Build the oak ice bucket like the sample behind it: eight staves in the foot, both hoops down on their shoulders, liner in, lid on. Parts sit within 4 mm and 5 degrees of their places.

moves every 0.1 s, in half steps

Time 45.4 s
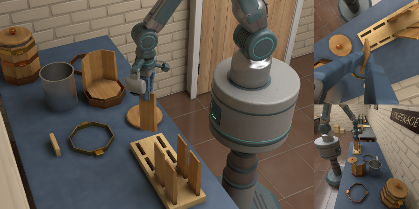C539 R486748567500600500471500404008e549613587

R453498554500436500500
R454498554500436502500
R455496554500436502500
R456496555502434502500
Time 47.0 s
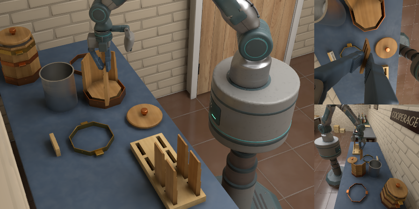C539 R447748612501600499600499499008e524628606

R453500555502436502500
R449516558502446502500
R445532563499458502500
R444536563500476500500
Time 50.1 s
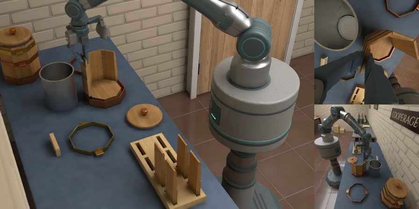C539 R421758642501600500588499548008e505652621

R502508501
R503506499
R503506499
R504510497
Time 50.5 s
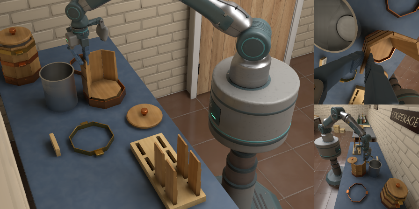C539 R421761642501600500588499548008e504653621

R504518497
R502528496
R501528498
R501522498
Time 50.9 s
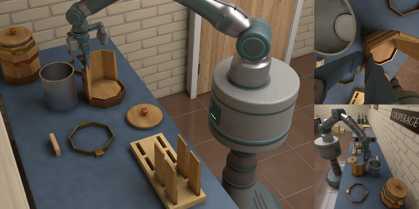C539 R421767642502600500588499548008e502656621

R503510499
hold
hold
hold
R503500499500500500519
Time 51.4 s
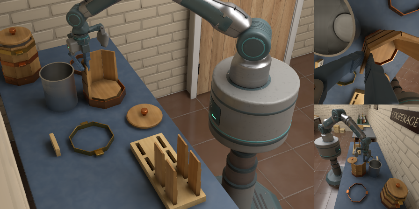C539 R421768642502600500588499548008e502657621

hold
hold
hold
R504494497
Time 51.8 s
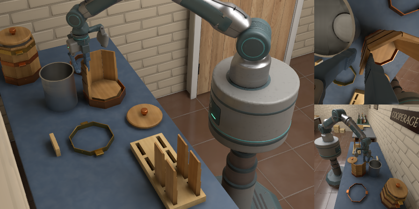C539 R421768642502600500588499548027e502657621

hold
hold
hold
R503478499
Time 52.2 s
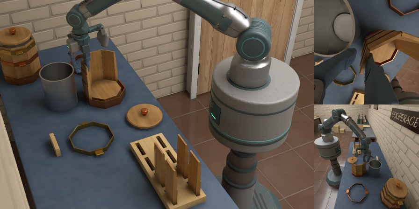C539 R421768642502600500588499548027e502656621

R505456498
R510438494
R519434483
R531446456
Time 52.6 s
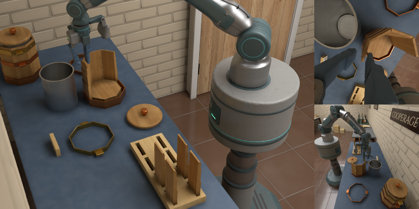C539 R424756640501600500588499548027e506650620

R549466427
R561484406500502500500
R568494398
R569498394
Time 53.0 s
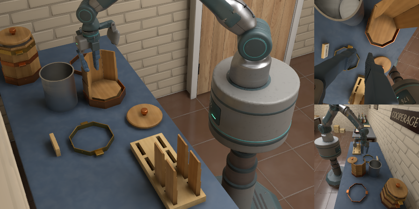C539 R436753620501600500588499547027e515637611

R568498394498502499500
R568498394
R570498394500502500500
R569498394
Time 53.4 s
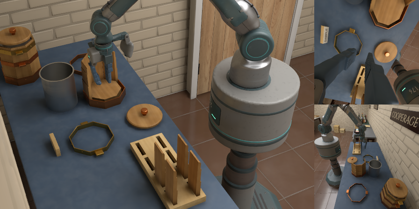C539 R450753597500600501589499545027e523628600

R569498394498502499500
R568498394498502499500
R568498393
R567498393498502499500
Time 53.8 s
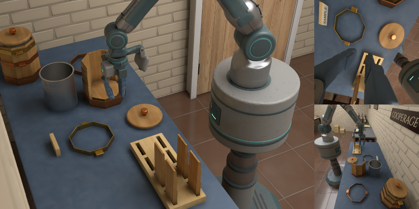C539 R462753577500600501590500544027e531623589

R568498396
R568498395498502499500
R567498395
R567498395498502499500
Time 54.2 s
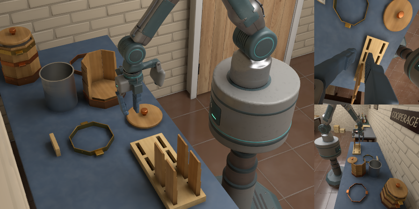C539 R478753552500600501590500543027e539620580

R566498396
R564498398498502499500
R562500401
R555502411
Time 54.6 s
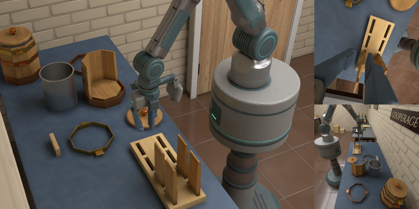C539 R491753530500600501591500542027e545619570

R548506425498500499500
R539508441
R530510454
R519508469
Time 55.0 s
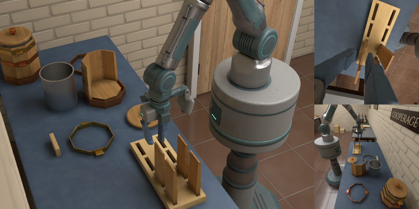C539 R499756518500600501591500542027e548621563

R513506482
R508502493
hold
hold
R501498503
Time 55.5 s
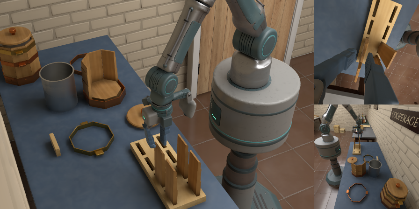C539 R500757516500600500591500542027e548622561

hold
hold
R500498504
hold
R500498504
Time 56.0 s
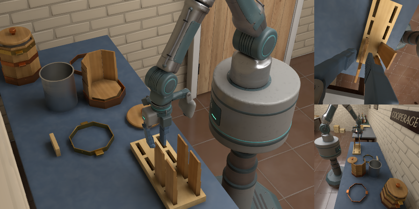C539 R500757516500600500591500542027e548622561

hold
hold
R501514503
R502530501
R500540500
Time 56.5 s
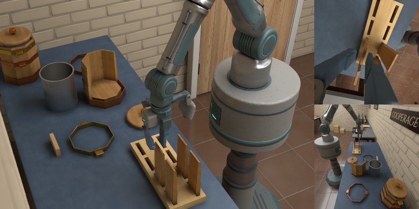C539 R500760516500600500591500542027e546623559

R497540501499502502500
R499532502
R501522503
hold
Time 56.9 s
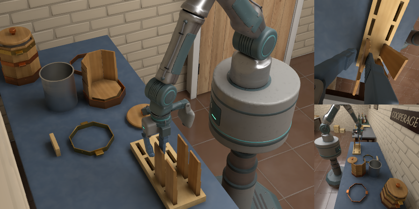C539 R499768516500600500591500541027e543627556

R501502503
hold
R501498503500500500473
R502496501
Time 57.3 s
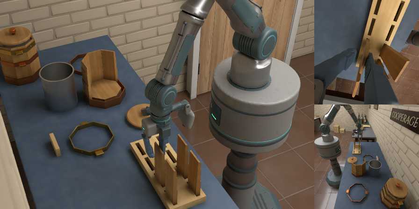C539 R499768516500600500591500541026e542627556

hold
hold
hold
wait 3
R501476503
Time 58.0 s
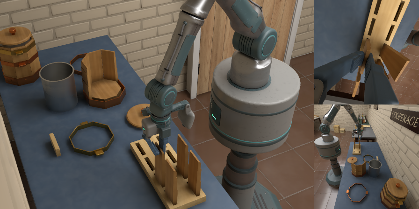C539 R499768516500600500591500541008e542627556

R500454504
R499430511
R496418524
R485428552
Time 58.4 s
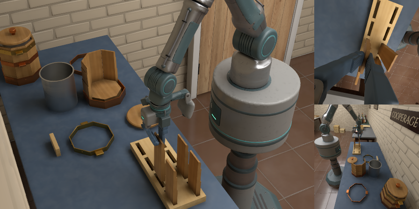C539 R498756518500600500591500541008e548621563

R472452580
R464476602501498498500
R461490614
R460498620502498501500
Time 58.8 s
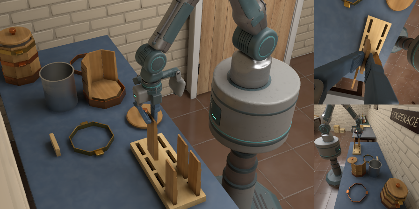C539 R491749538501600499591500542008e548616575

R461498621
R463498622502498501500
R462498622
R465498625503498499500
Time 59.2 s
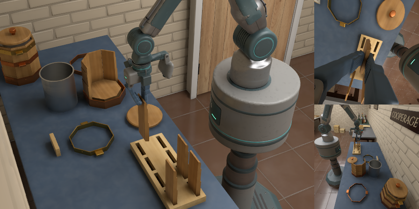C539 R483749563501600499590500543008e545615585

R467498624
R466498624502496501500
R467498622
R468498623
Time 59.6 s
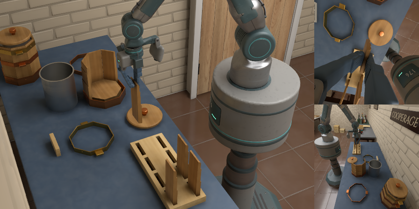C539 R476749589501600499589500545008e542616596

R469500623504498500500
R469502623
R468504623502498501500
R467508620502498501500
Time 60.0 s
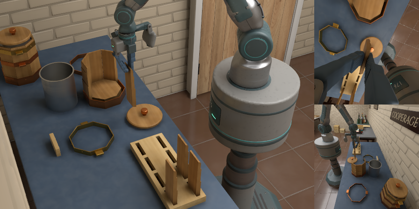C539 R470750612501600500589499546008e537619607

R466512620
R466518616503498499500
R466520611
R469518599
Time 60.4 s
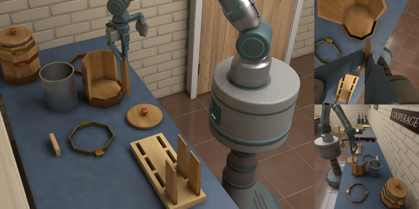C539 R462754641502600499588498547008e529625619

R472514585
R479510568
R482506554
R489502537
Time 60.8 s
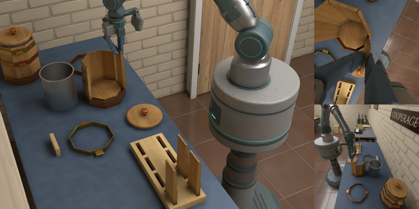C539 R457757657502600500588498547008e525631627

R493500521
R497498510
hold
hold
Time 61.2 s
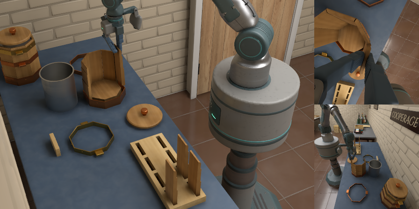C539 R456757660502600500588498547008e524633629

hold
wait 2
R503496495
hold
hold
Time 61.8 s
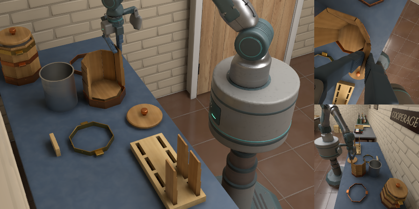C539 R456757659502600500588498547008e524633628

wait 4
R502498501501500503500
R500502504
R500504504
R499508502
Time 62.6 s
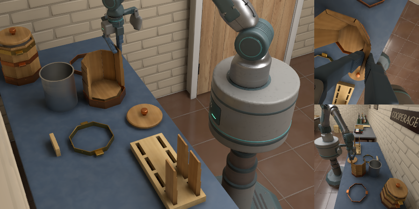C539 R455758660501600501588499547008e524633629

R503508499
R503508499
R503506499
R501508498
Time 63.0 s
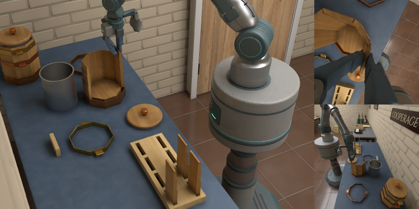C539 R455760660501600501588499547008e523634629

R502518496
R504528497
R504528497
R503522499
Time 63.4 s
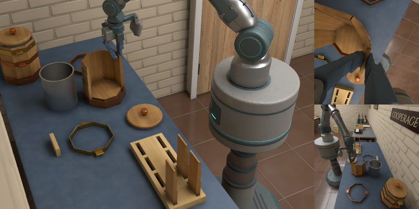C539 R455766660501600500588499547008e520637630

R503510499
hold
hold
R503498499500500500519
hold
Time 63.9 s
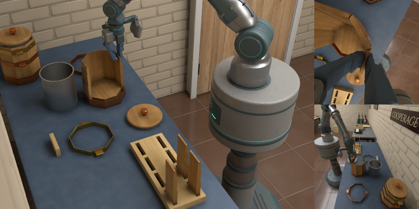C539 R455768660501600500588499547008e520638631

hold
hold
hold
hold
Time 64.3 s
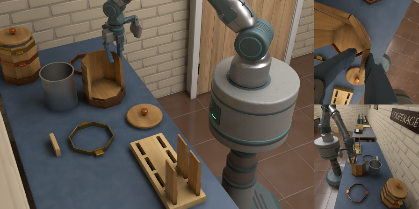C539 R456768660501600500588499547027e520638631

hold
R504476497
R505456498
R508438493
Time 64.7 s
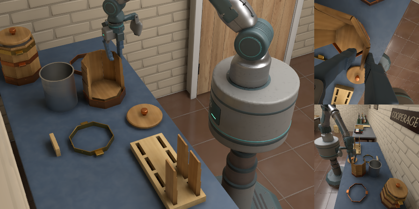C539 R456764660501600501588499547027e522635630

R514436483
R526448452
R542466423
R551482401
